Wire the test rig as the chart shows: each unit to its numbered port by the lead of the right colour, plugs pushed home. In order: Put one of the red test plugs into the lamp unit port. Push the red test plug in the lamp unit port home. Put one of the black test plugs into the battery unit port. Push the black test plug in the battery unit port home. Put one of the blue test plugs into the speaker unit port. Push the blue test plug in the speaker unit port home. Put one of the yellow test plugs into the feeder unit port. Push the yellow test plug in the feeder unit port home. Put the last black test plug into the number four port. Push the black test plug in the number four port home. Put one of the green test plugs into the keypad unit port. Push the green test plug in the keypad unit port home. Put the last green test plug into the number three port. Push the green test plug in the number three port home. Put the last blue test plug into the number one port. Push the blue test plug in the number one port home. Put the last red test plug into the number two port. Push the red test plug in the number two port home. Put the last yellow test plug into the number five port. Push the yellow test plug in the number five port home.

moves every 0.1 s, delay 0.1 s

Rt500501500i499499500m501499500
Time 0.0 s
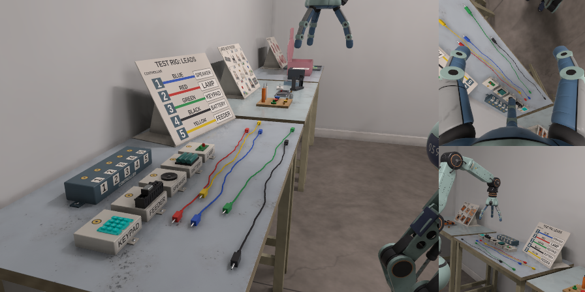C519 R571512507501600500505500400142t500418647i571541647m429541647e651423491

Rt500502500i495497501m505497501
Rt500521506i480489506m520489506
Rt500529507i480489505m520489505
Rt500529505i480489503m520489503
Rt500533500i480488501m520488501
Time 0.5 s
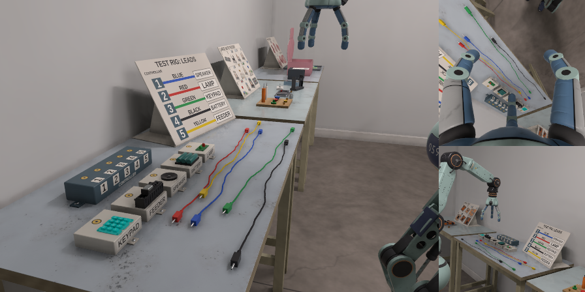C519 R571512507501600500505500400111t500437652i555532651m445532651e651423491

Rt500536494i480488500m520488500
Rt500535489i481489498m519489498
Rt500533484i482489496m518489496
Rt500530480i486492496m514492496
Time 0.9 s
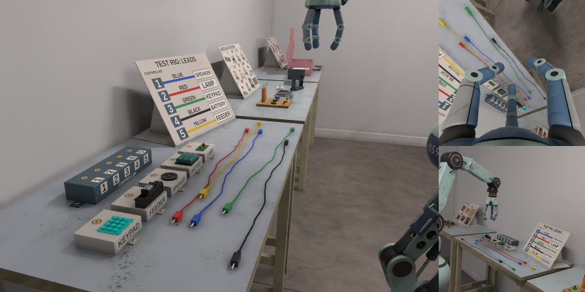C519 R571512507501600500505500400045t500481648i532518652m468518652e651423491

Rt500526477i491495496m509495496
Rt500521479
Rt500516482i498499499m502499499
Rt500510481
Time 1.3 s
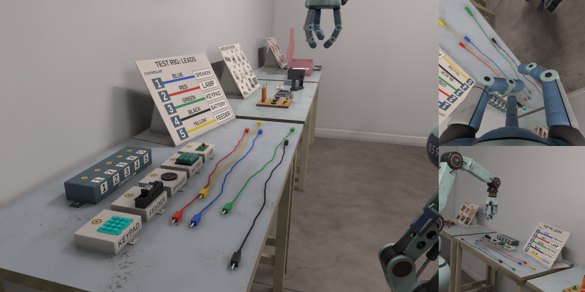C519 R571512507501600500505500400023t500518621i518510647m482510647e651423491

Rt500505490 B501501499
Rt500502494 B503504498
Rt500500495 B505507496
B508511494
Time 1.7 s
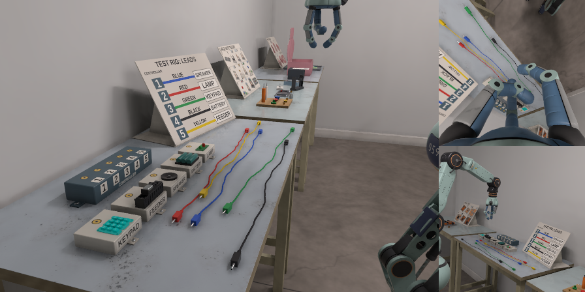C519 R571512507501600500505499400029t500528605i517510647m483510647e651423490

Rt500500496 B511514491
Rt500500498 B513518489
B516521487
B518524486
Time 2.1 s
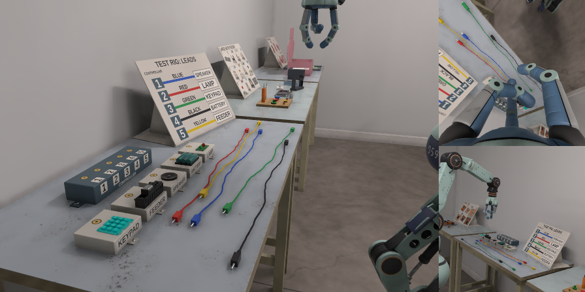C519 R567512503501600499502499400029t500528599i517510647m483510647e647423485

Rt500500501 B520527484
B522529482
Rt500500502 B524531481
B526533480
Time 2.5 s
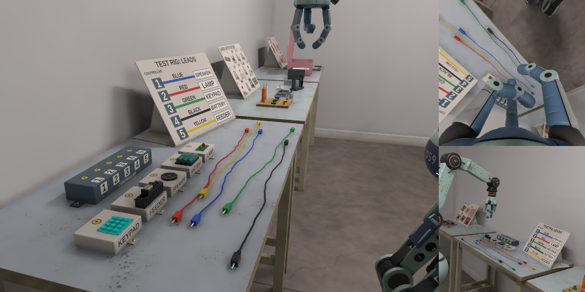C519 R560512496501600499497500400029t500528600i517510647m483510647e638423474

Rt500500502 B527535479
B528537478
B528538477
B529538477
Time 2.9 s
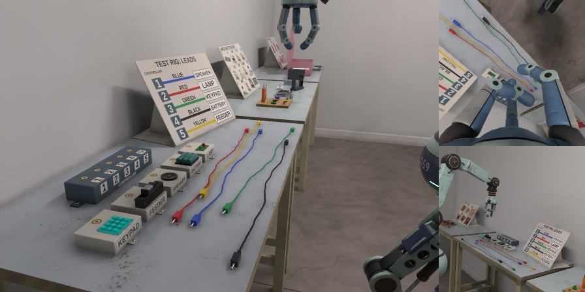C519 R550512488501600499491499400029t500528602i517510647m483510647e627423461

B530538477
B529538477
B529538477
B529537477
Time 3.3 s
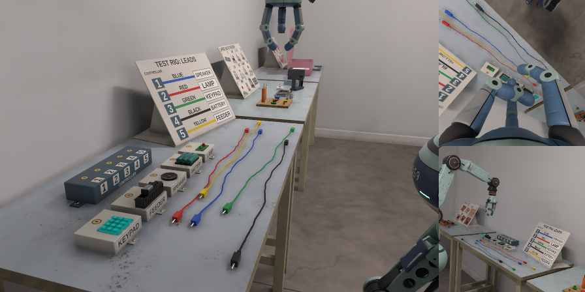C519 R538512480501600499484499401029t500528602i517510647m483510647e613423448

B529537478
B527535479
B525533480
B524531480
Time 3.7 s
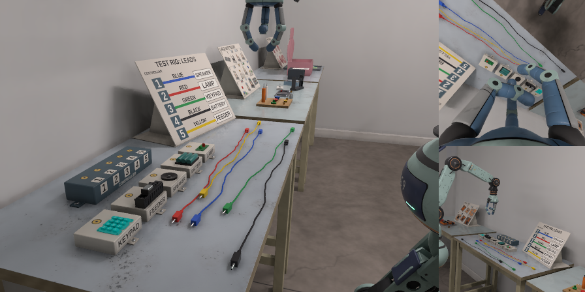C519 R526512473501600499478500403029t500528602i517510647m483510647e599423436

B522529482
B520527484
B518525486
B516521487
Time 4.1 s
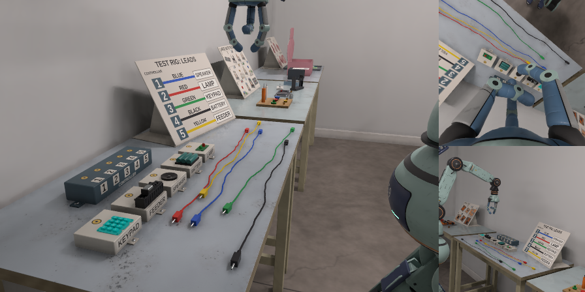C519 R516512468501600499472500404029t500528602i517510647m483510647e587423427

B514518489
B511515491
B508511493
B506507495
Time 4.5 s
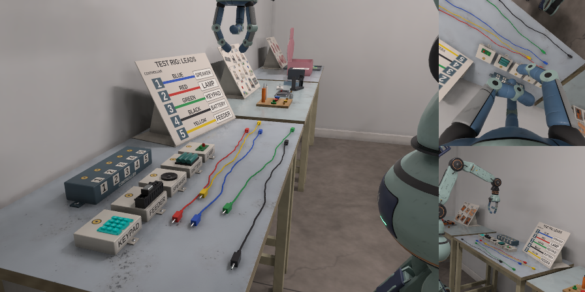C519 R510512465501600499469500405029t500528602i517510647m483510647e579423422

B503504498
hold
hold
hold
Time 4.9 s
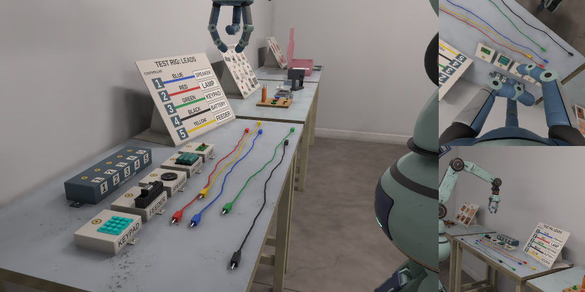C519 R508512464501600499468500405029t500528602i517510647m483510647e577423420

hold
hold
hold
hold
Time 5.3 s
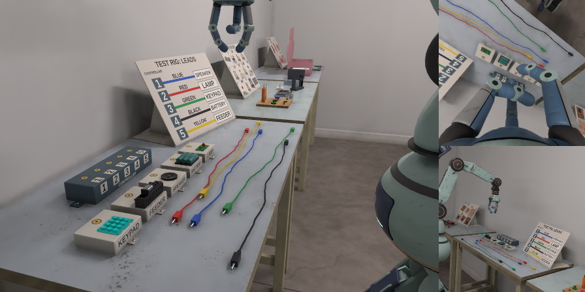C519 R508512464501600499468500405029t500528602i517510647m483510647e577423420

R497510494497513501500
R494520488494525501500
R492525486493530501500
R492526486492532500500
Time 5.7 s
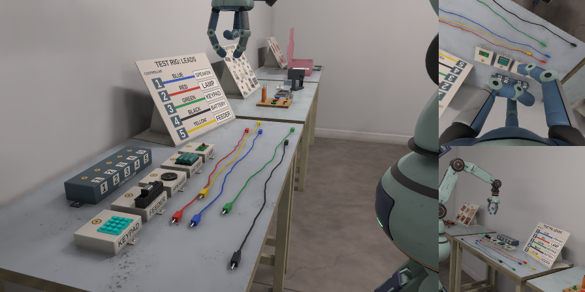C519 R507516462499600495451496413029t500528602i517510647m483510647e576423421

R492526485491533499500
R492526485491533499500
R492526485491532498500
R493527485491532497500
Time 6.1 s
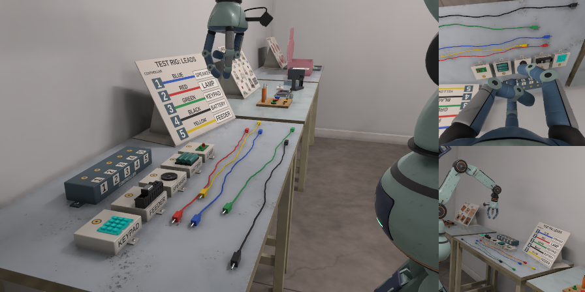C519 R503527455496599484416488447029t500528602i517510647m483510647e571426424

R492527486490532496500
R492527485489532495500
R492526485489531494500
R493526485490531493500
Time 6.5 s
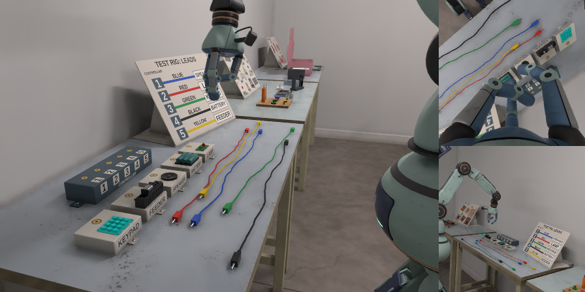C519 R500539448492596473401490494029t500528602i517510647m483510647e565429427

R493526485489531493500
R492526485489531492500
R492527485489530491500
R492526485488529490500
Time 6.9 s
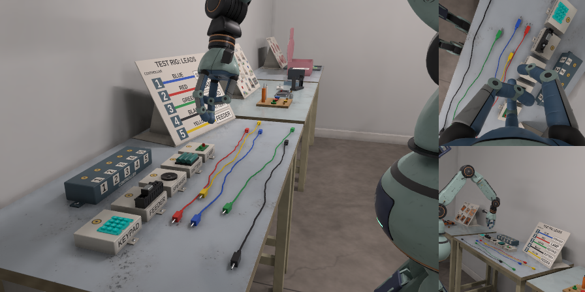C519 R496550441488592463409504540029t500528602i517510647m483510647e558434431

R493526485488529489500
R492526485488529489500
R492526484488528488500
R492526483487528487500
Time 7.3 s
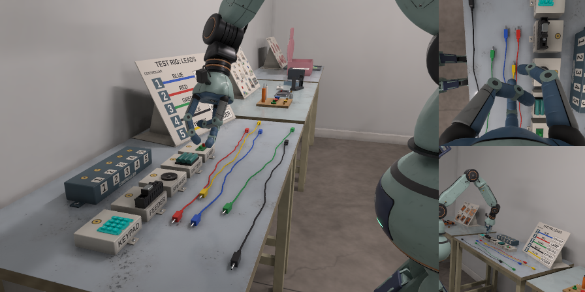C519 R493561435485587453437528572029t500528602i517510647m483510647e550441435

R491525483487528486500
R491524483487527485500
R491524483486526485500
R491524482486526484500
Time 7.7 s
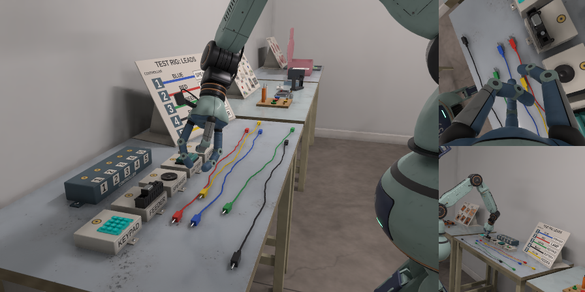C519 R489572427482581444478552582029t500528602i517510647m483510647e542450438

R492522483487523485500
R493519486489520487500
R496511492494512492500
hold
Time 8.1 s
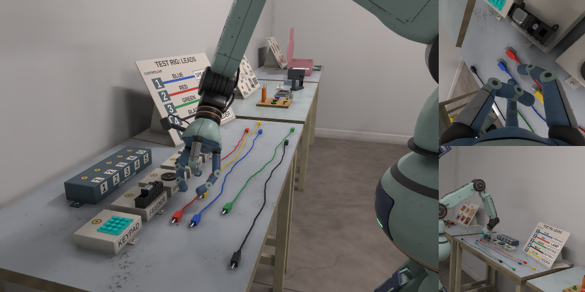C519 R485581420478574436520567571029t500528602i517510647m483510647e535459440

hold
hold
R495502492500501500500
R491504483500502500500
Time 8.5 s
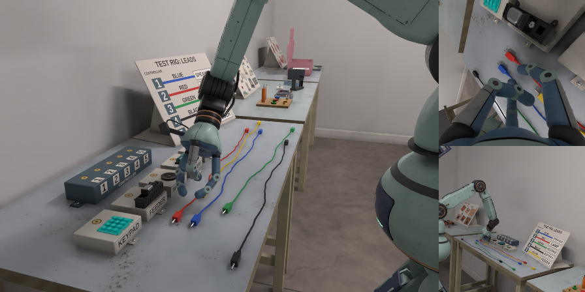C519 R485582419478573436524568569029t500528602i517510647m483510647e534460440

R489506478500502500500
R490506480500502501500
R493507486
R496509492500501500500
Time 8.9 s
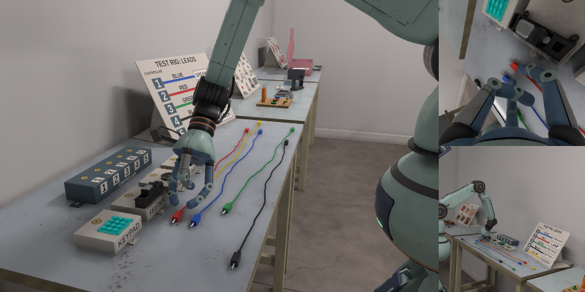C519 R480584411476573436526568569029t500528602i517510647m483510647e531461436

R498510497
R500510499
R500506500
hold
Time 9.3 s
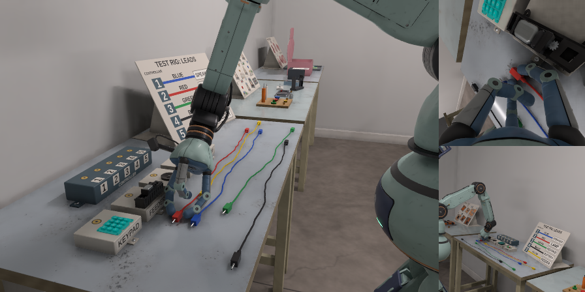C519 R479589409476573436526568568029t500528602i517510647m483510647e529465435

hold
Rm501501500
Ri492496500m499502500
Ri488493496m510495499
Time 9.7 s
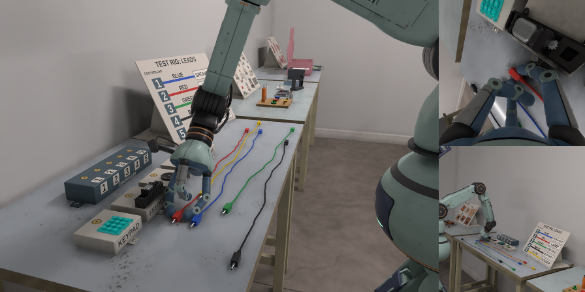C519 R479589409475573436526568568028t500528602i516509647m483509647e529465435

Ri487493495m513493496
Ri486492493
Ri484494492
Ri485497492m509498496
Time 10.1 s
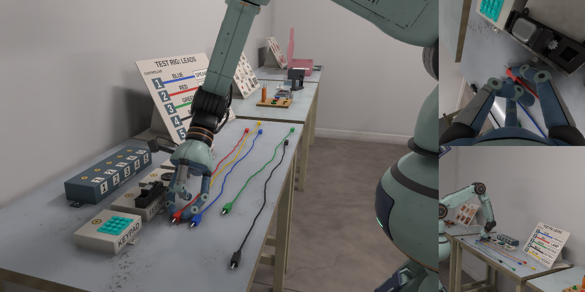C519 R479589409475573436526568568018t500528602i509501645m486505647e529465435

Ri487500494m511499496
Rt500500499
Rt500500498i489501495m512498495
Rm512497495
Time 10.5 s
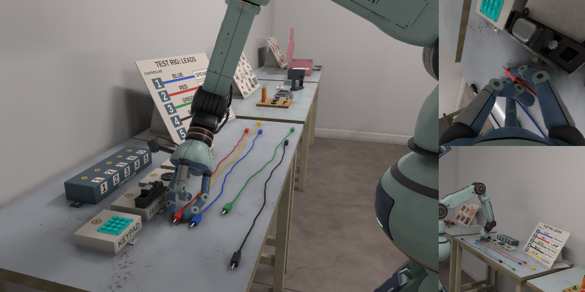C519 R479589409475573436526568568018t500528602i508500644m485505647e529465435

hold
hold
R500498500
R501488503501500500500
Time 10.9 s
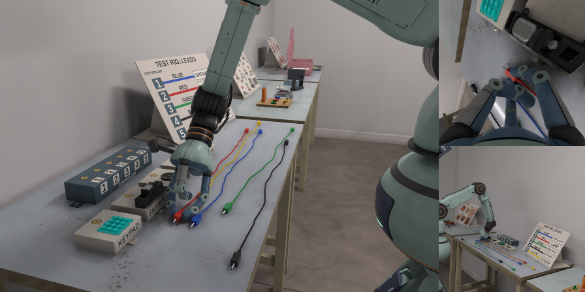C519 R479589409475573436526568568018t500528600i508500644m485505647e529465435

R502477507503499500500
R505477518509498500500
R507483529516497499500
R508487533518496499500
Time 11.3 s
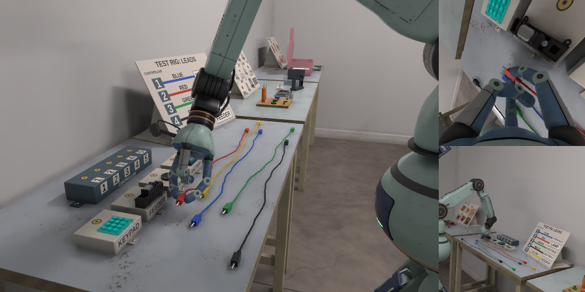C519 R481581415477579443525561575018t500528600i508500644m485505647e533457434

R508488534519496499500
R509488535520496499500
R509488535520496499500
R509489534519497499500
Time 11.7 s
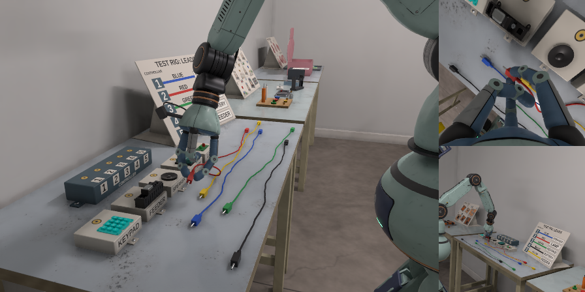C519 R485576430480592466521538590018t500528600i508500644m485505647e541448432

R509489535519497499500
R509489534520496498500
R509488534520496498500
R509489534520496499500
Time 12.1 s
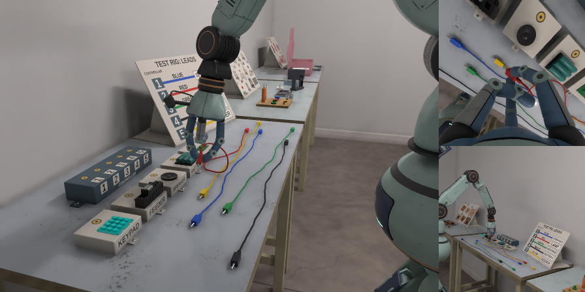C519 R489572445483598491516511598018t500528600i508500644m485505647e547442430

R509489535520496499500
R509489534519497499500
R508489535519497499500
R506491534520496499500
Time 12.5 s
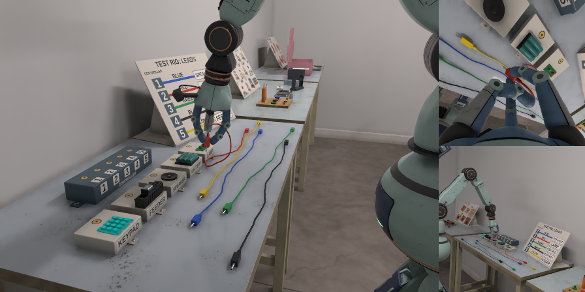C519 R493567461484597518511484598018t500528600i508500644m485505647e551438428

R503492533520496499500
R497494532520497499500
R492497532520497499500
R485499531520496499500
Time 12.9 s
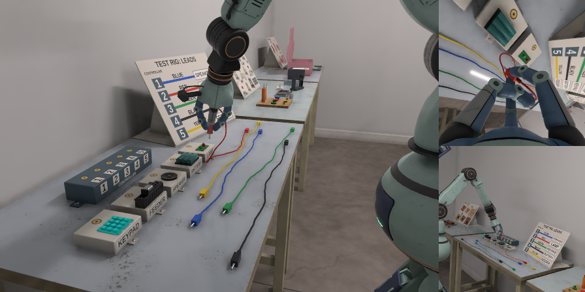C519 R494563476484589543505457590018t500528600i508500644m485505647e551438428

R481501530520496500500
R478503529520496500500
R477506528519497500500
R479513525514498500500
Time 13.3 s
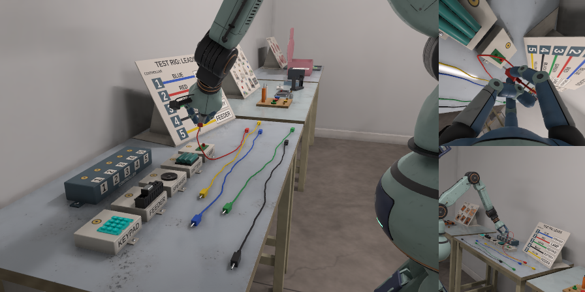C519 R486564490482574565499434575018t500528600i508500644m485505647e543445430

R482520522509498500500
R486523517
R490523512
R494515506
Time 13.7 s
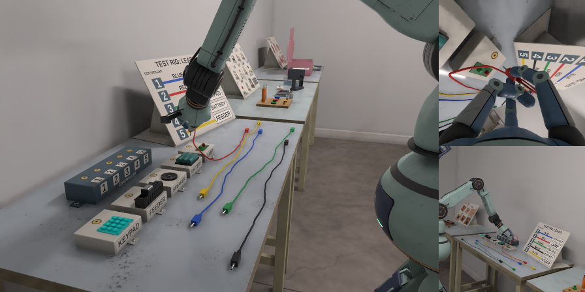C519 R479571499481567572498426567018t500528600i508500644m485505647e535456434

R498505502
hold
hold
R500501500
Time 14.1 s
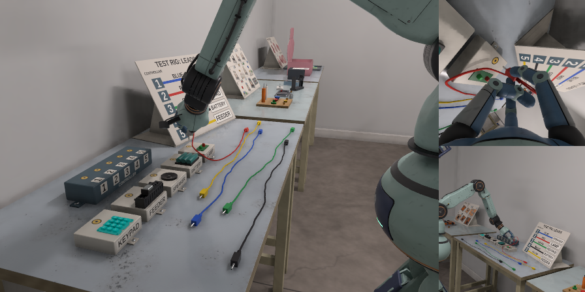C519 R478574500481566572498426567018t500528600i508500644m485505647e533459436

R500506498501500499500
R500510496
R500511497
R500510498
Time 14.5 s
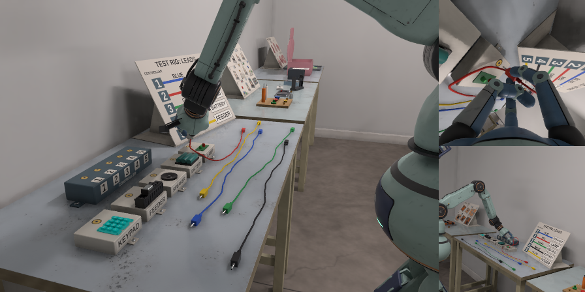C519 R478577499481566573497426567018t500528600i508500644m485505647e531461436

R500509499
R500508499
R500508500
R500509500
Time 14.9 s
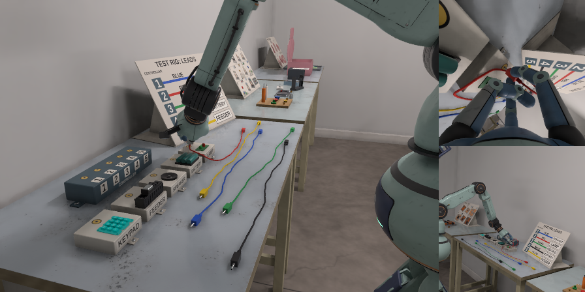C519 R478580498481566573497425566019t500528600i508501645m485506647e530464436

hold
hold
hold
hold
Rt500500499i505504499m496502500
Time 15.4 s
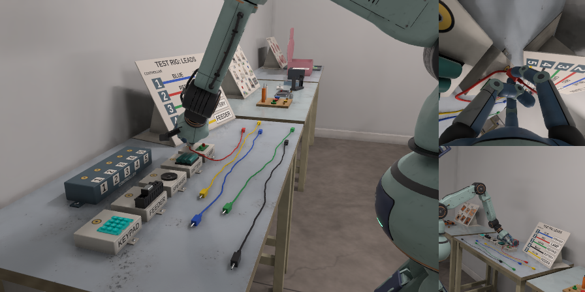C519 R478581498481566573497425566019t500528600i508502645m486507647e529465436

Ri508505499m493504500
Rt500500501i508504499m491505500
Rt500500501i509505499m495503500
Rt500500502i506504502m501500500
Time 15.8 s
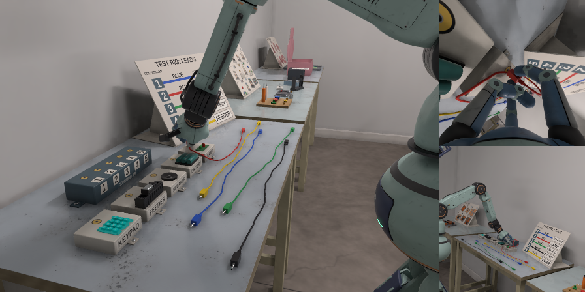C519 R478582498481566573497425567028t500528600i514506644m480510647e529465436

Ri503503503
Rt500500502i500502503
Rm502500499
Ri498500500
Ri499500500
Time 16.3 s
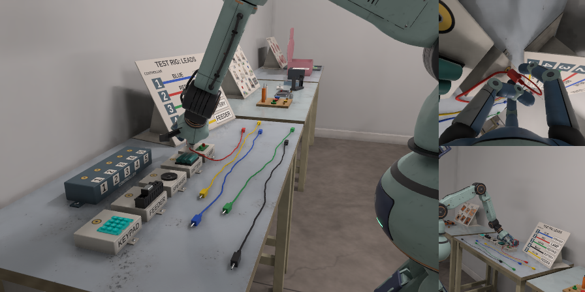C519 R478582498481566573497425567031t500528603i519511646m482511647e529465436

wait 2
R501496501497497496500
R501491502493495492500
R501488503492494491500
R501489503492494492500
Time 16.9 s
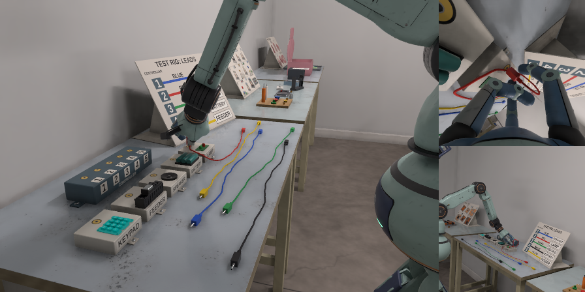C519 R478580499483570569490429570031t500528603i519511646m482511646e531463437

R501493501
R500497500498499499500
hold
hold
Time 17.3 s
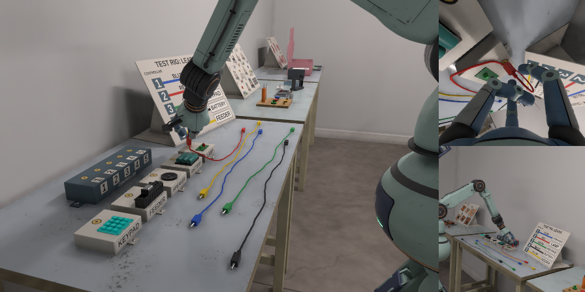C519 R479578499484576563482435574031t500528603i519511646m482511646e534459438

Ri492495500m508495500
Ri491495500m509494500
Ri490494499m510494499
Ri490495497m509495497
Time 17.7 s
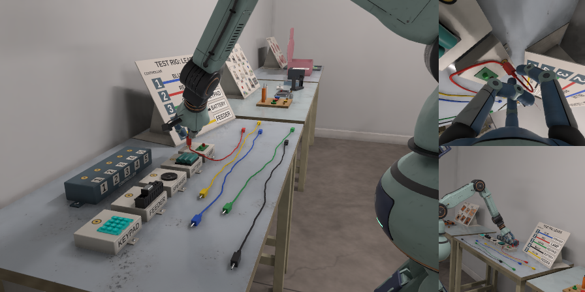C519 R479577499484576562482436574023t500528603i513508647m487507647e534459438

Ri491495497m508495497
Ri486493494m513494494
Ri485493492m516494492
Rt500500499i482494490m518495490
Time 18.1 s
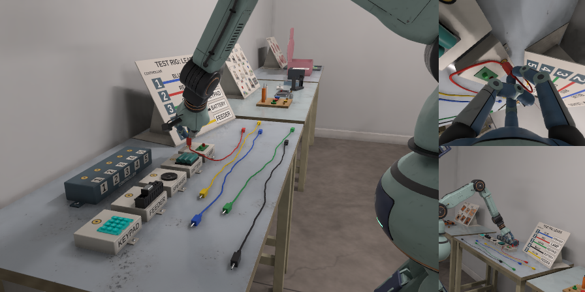C519 R479577499484576563482435574016t500528603i509503647m491503647e534459438

Rt500500498i480496489m520496489
Rt500500498i479498489m521498489
Ri478499488m522499488
hold
R500502500
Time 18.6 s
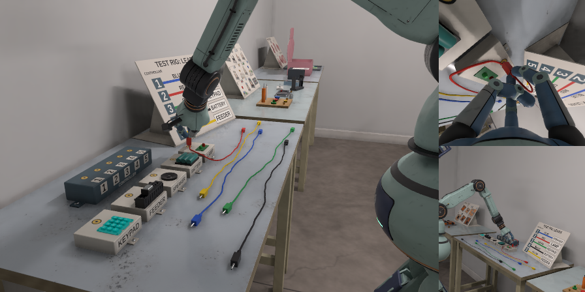C519 R479577499484576563482435574015t500528601i509503647m492503646e534459438

R500504500
R500507500
R500509500
R500510500
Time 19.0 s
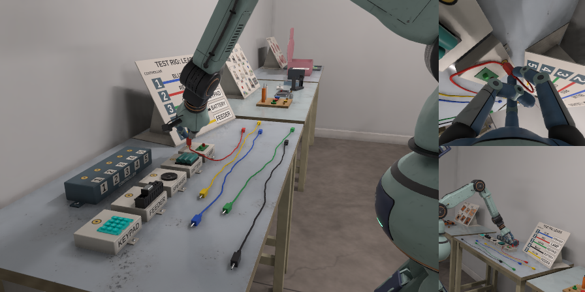C519 R479578499484576563482435574016t500528601i509506647m492505647e533460438

R500512500i491492494m508493495
R500513500t500500499i487487490m511487491
Rm513484489
Ri487488491m512482489
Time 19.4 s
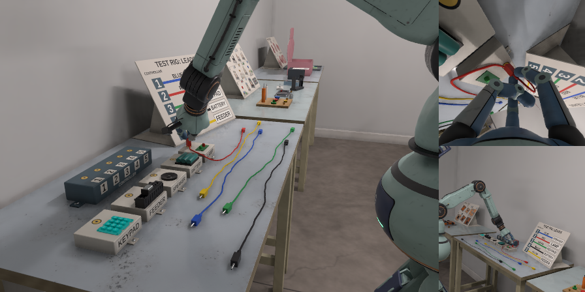C519 R479579499484576563482435574018t500528600i509507647m492507646e532461438

R501508501t500500501m511483489
R501505501m511484490
R501503501
R501501501
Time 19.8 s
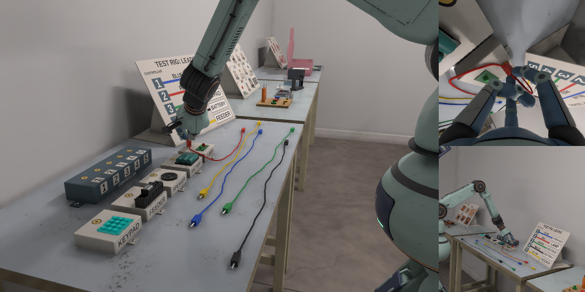C519 R479579499484576563482435574015t500528601i509503645m491502645e533461438

R501501500499500499500
Rt500500502m507504500
Rt500500499i487493492m512508499
Ri488492491m515508498
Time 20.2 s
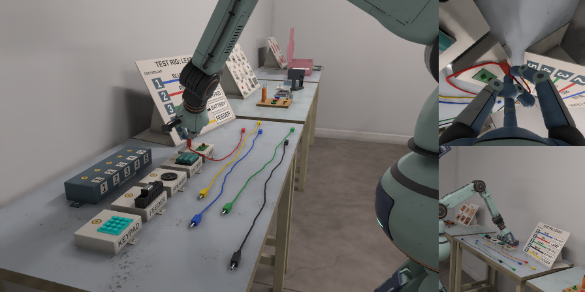C519 R478578500484576563482435574015t500528601i509500645m491499645e533460438

Ri498497497m508507499
Ri508505499m494509499
Rt500500501i507506500m489500500
Ri507507499m485492499
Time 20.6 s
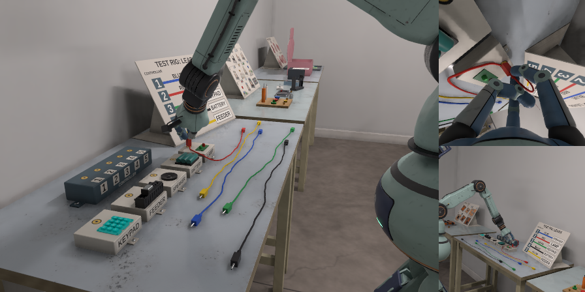C519 R478579500484576563482435574018t500528600i511501644m494511647e533460438

Rt500500502i507506501m490496499
Ri503504502m498501500
Ri500502502m502504500
Ri498501502m503503501
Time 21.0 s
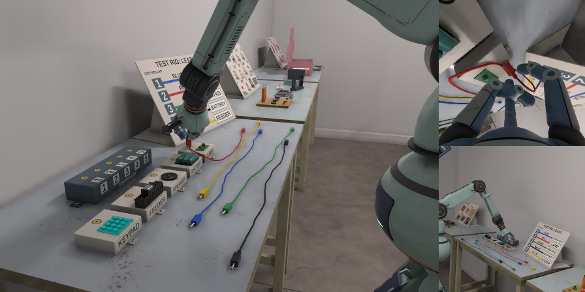C519 R479579500484576562481436574031t500528602i519509645m480506646e533460438

Ri498500501
hold
Ri499500500
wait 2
R501499501496494497500
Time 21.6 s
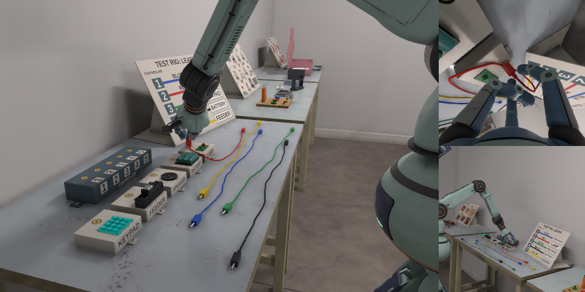C519 R479579500484576562481436574028t500528602i517510646m483509647e533460438

R501499501491489494500
R501498502489487494500
R501497502489486494500
R501497501490486494500
